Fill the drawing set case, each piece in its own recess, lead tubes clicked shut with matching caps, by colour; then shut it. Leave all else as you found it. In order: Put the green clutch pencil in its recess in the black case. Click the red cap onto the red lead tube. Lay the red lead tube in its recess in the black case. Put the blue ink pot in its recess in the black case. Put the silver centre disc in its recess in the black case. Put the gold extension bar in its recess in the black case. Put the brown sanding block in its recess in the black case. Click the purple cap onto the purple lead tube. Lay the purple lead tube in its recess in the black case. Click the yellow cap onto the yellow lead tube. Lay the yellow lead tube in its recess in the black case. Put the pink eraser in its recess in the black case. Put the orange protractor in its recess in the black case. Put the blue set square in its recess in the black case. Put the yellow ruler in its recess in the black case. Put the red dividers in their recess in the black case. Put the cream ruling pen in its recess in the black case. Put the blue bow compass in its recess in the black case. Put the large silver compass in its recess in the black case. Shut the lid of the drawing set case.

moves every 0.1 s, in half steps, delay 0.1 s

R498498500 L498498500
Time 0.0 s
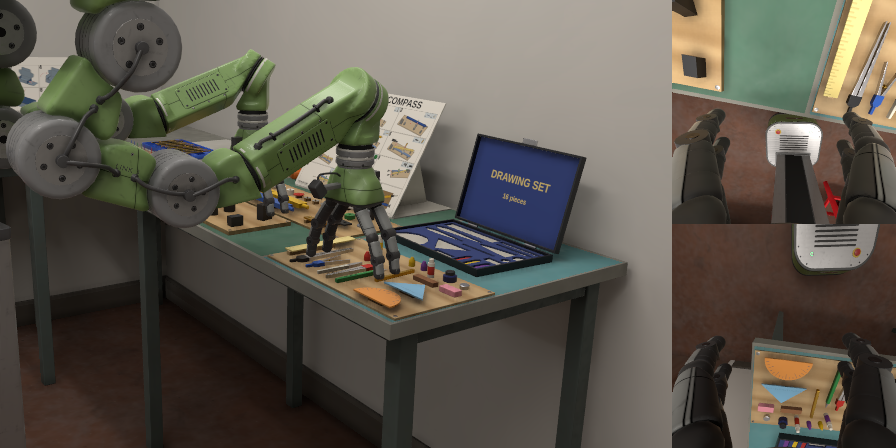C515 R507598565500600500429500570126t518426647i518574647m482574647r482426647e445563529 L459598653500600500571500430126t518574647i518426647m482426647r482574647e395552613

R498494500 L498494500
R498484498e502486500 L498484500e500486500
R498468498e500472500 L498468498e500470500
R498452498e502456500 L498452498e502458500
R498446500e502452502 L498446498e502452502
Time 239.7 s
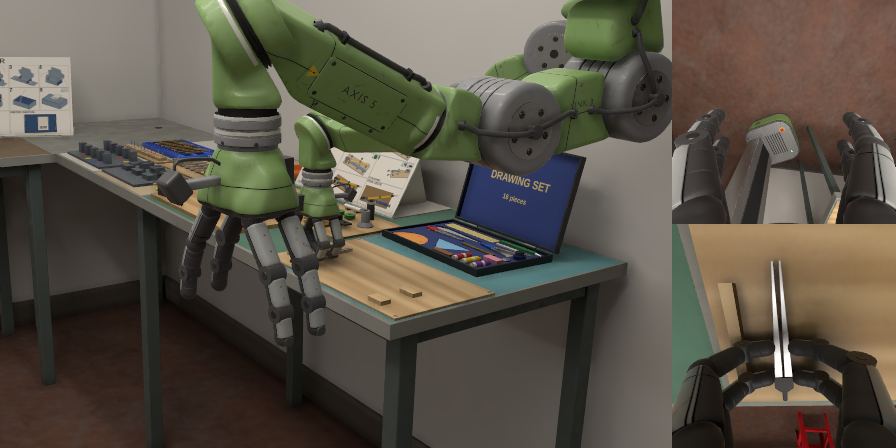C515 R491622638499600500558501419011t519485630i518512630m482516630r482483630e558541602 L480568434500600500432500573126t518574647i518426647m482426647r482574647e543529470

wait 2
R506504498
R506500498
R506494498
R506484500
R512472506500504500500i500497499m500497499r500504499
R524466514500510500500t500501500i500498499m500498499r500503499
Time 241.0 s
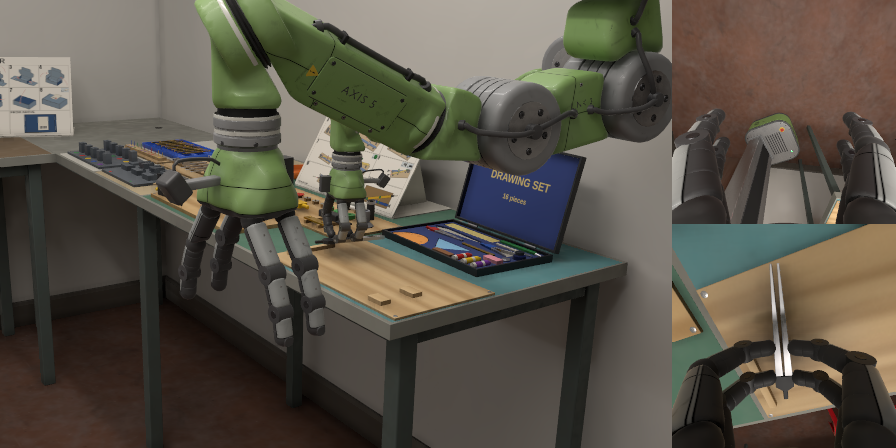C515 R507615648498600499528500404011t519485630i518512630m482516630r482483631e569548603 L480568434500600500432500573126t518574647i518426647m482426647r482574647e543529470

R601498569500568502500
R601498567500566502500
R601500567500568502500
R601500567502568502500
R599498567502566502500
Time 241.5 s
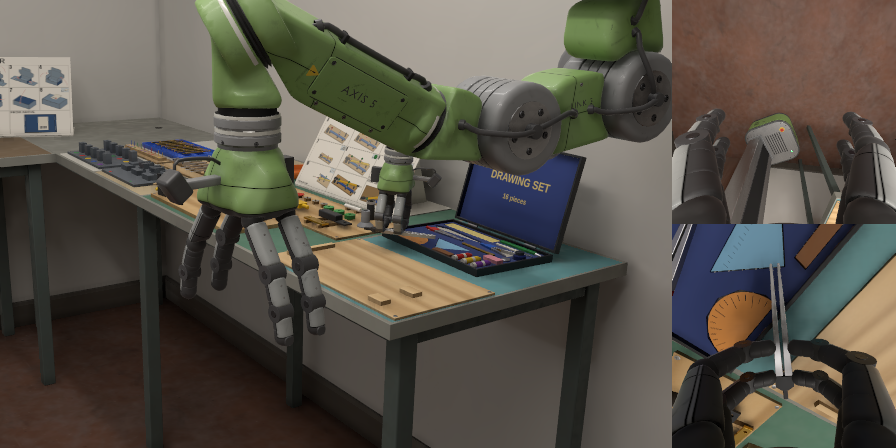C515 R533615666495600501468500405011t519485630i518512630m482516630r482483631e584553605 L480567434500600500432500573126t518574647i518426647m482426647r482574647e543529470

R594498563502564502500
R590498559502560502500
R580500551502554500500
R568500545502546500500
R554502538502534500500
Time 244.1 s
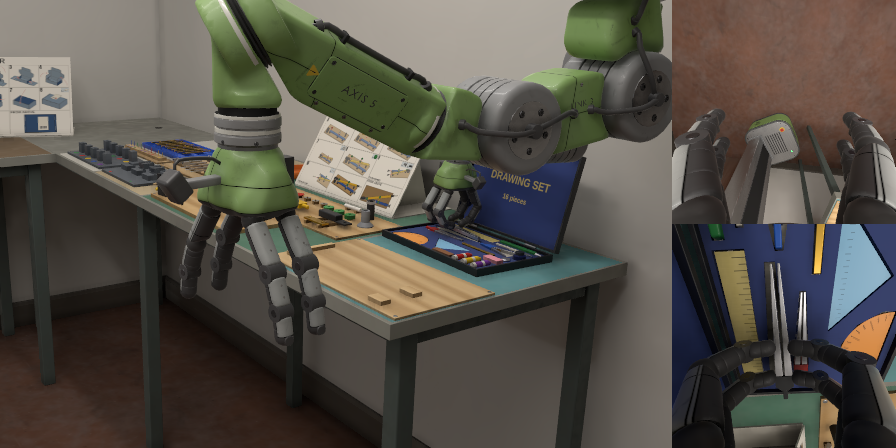C515 R564618688496600507414500449011t519485630i518512630m482516630r482483631e595554612 L480567434500600500432500573126t518574647i518426647m482426647r482574647e543529470

R506508504
R504508500500502500500
R504506498
R504504496t500501499i500497499m500497499
Rt500501500i500499500m500499500r500501500
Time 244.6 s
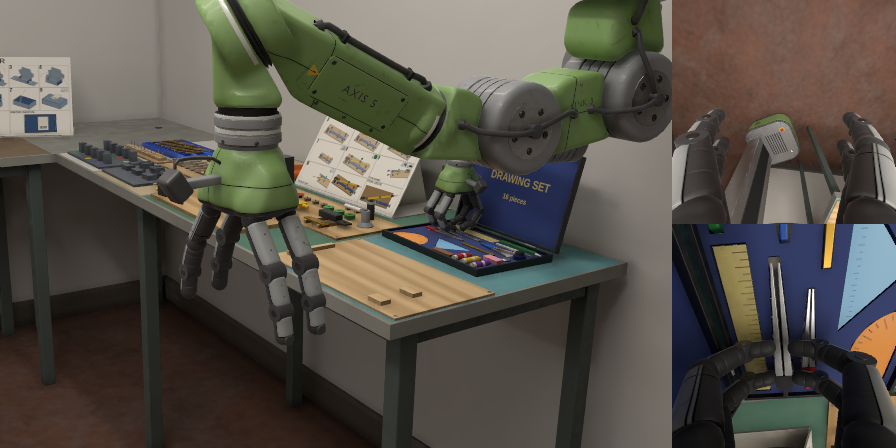C515 R565620689495600507413499451011t519485630i518512630m482516630r482483631e596554612 L480567434500600500432500573126t518574647i518426647m482426647r482574647e543529470

Rt500499500i500501500m500501500r500499500
Rt500498500r500498500
Rt500497500i500503500m500503500r500497500
Rt500496500i500508500m500504500r500496500
Rr500498500
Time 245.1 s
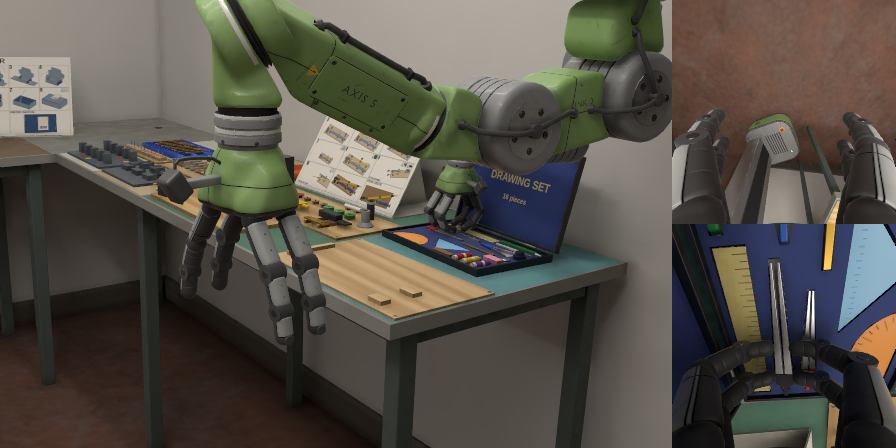C515 R565620688495600507413499451015t519483630i518513630m482517630r482482631e596554612 L480567434500600500432500573126t518574647i518426647m482426647r482574647e543529470

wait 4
Rt500500501
hold
hold
R502498500492496502500
R504500502484492504500
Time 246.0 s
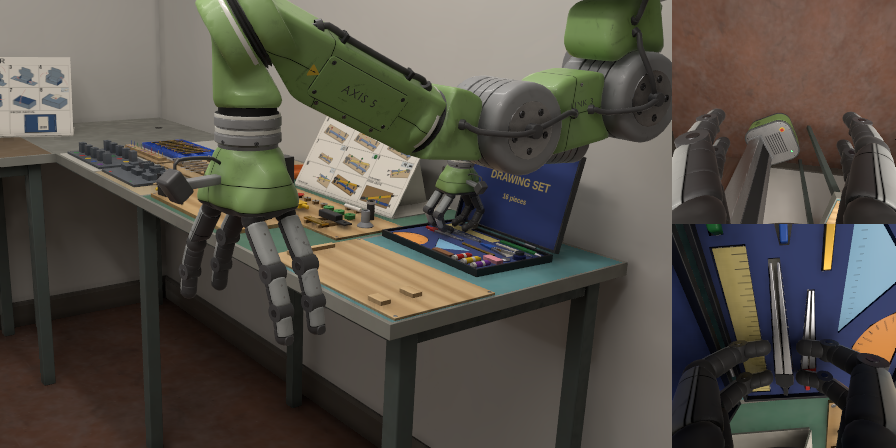C515 R565620688495600507413499451024t519480631i518520630m482520630r482480631e596554612 L480567434500600500432500573126t518574647i518426647m482426647r482574647e543529470

R504500502484494504500
R504504500490496502500
hold
hold
hold
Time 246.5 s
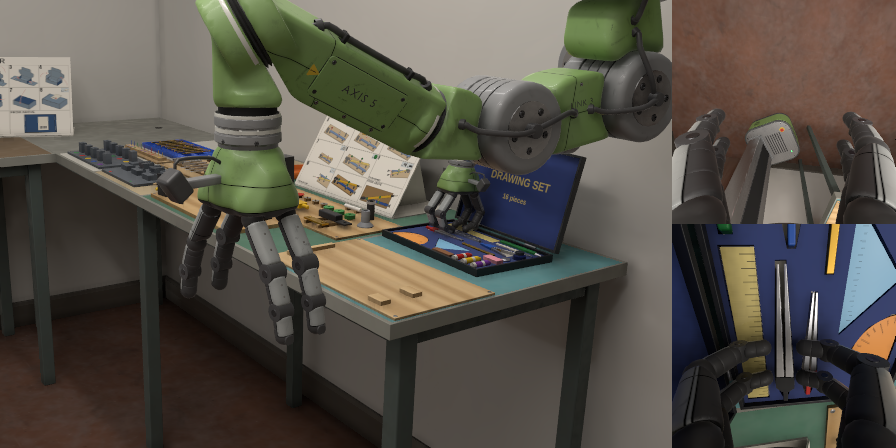C515 R566621689493600497415493448024t519480631i518520630m482520630r482480631e595551618 L480567434500600500432500573126t518574647i518426647m482426647r482574647e543529470

Rt500505500i500496501m500495501r500505500
Rm500495501
Ri500495500m500495500r500505500
Rt500503500i500495500m500494500r500505500
Rt500503500i500495500m500499500r500501500
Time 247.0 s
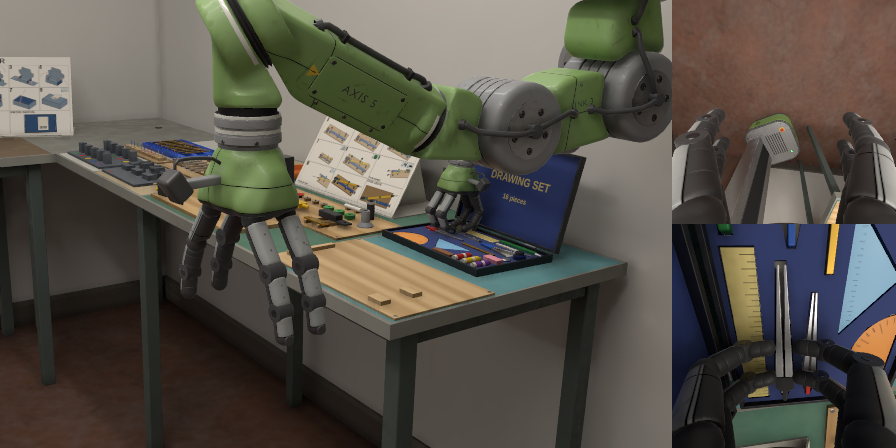C515 R566621688493600497415493448016t519485631i518517631m482516631r482484631e595551618 L480567434500600500432500573126t518574647i518426647m482426647r482574647e543529470

Ri500495500m500499499r500500499
Rt500503500i500495500r500500499
Rt500500499i500498499m500496498r500504498
Rt500502498i500495497m500494498r500506498
hold
hold
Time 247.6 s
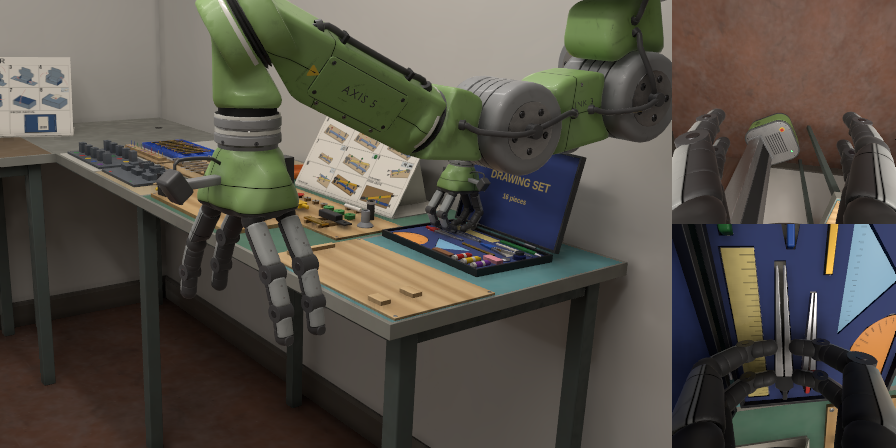C515 R566620688493600497415493448010t519486631i518513631m482516631r482484631e595551618 L480567434500600500432500573126t518574647i518426647m482426647r482574647e543529470

hold
Rt500502498
R504500498
R504500496
R504500496
hold
Rt500501499i500497498m500496498r500504498
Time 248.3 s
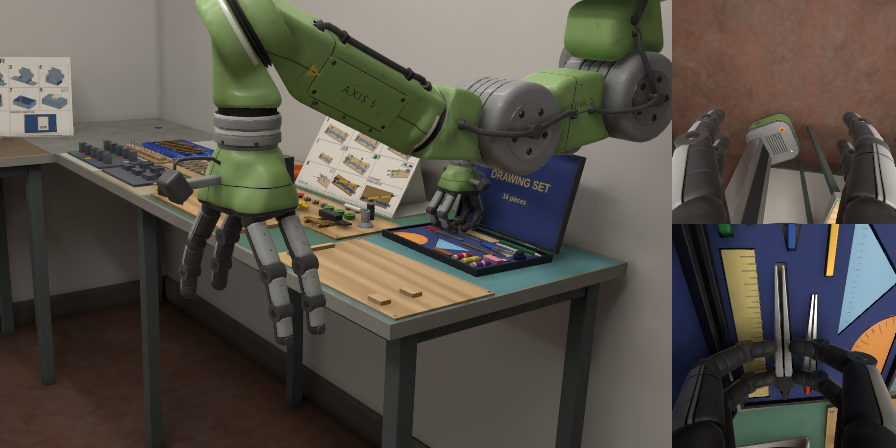C515 R566620688493600498415493448010t519486630i518513631m482516631r482484631e596552617 L480567434500600500432500573126t518574647i518426647m482426647r482574647e543529470

Ri500499500m500499500r500501500
R502500498t500499500i500501500m500501500r500499500
Rt500498500i500502500m500502500
Rt500497500i500503500m500503500r500497500
Rt500495500i500507500m500505500r500495500
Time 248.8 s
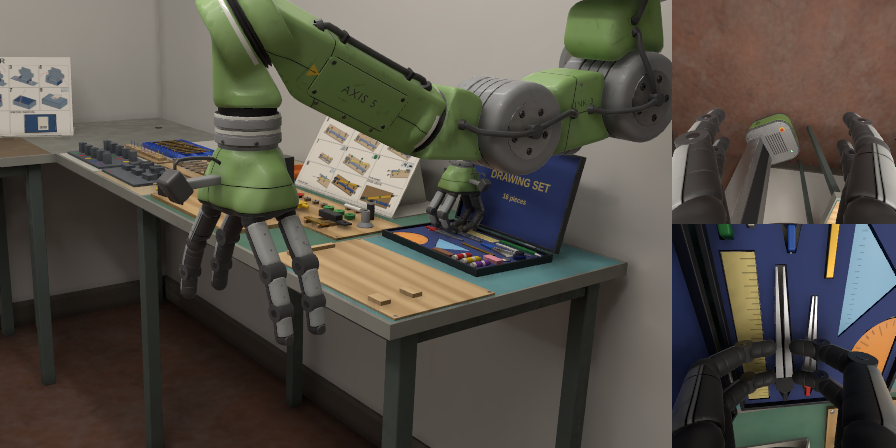C515 R566621688493600497415493448013t519485630i518514631m482517631r482483631e596552617 L480567434500600500432500573126t518574647i518426647m482426647r482574647e543529470

Rr500497500
Rt500497500m500502499
Rr500500499
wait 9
Rt500505500i500494499m500495500r500505500
hold
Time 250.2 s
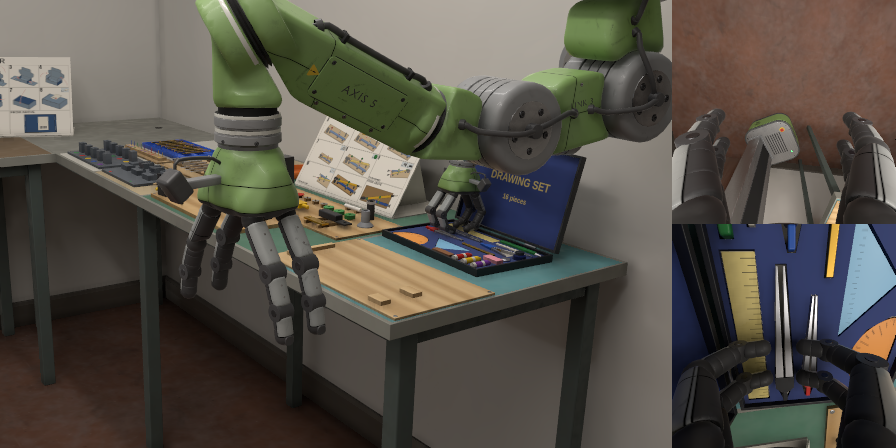C515 R566621688493600497415493448024t519480630i518520631m482520631r482480630e596552617 L480567434500600500432500573126t518574647i518426647m482426647r482574647e543529470

Rt500505500m500495500
Rt500503500i500495500m500495500r500505500
Ri500495500m500499500r500500501
Rt500502501m500500499r500500499
Rt500503500i500501500m500500499r500500499
